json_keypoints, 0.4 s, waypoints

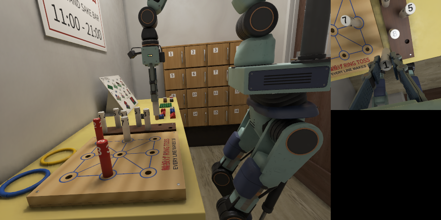R 406 49 154, 1 0 -100, 17 -98 1, 25. Base. Camera 232 685 255, 20 -95 -24, -98 -19 -8
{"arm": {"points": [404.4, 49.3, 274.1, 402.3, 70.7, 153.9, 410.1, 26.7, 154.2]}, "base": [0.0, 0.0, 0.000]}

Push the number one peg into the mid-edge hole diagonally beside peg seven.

{"arm": {"points": [382.8, 209.9, 260.0, 381.8, 220.5, 140.1, 385.3, 200.8, 139.9]}, "base": [-0.1, -0.1, 0.000]}
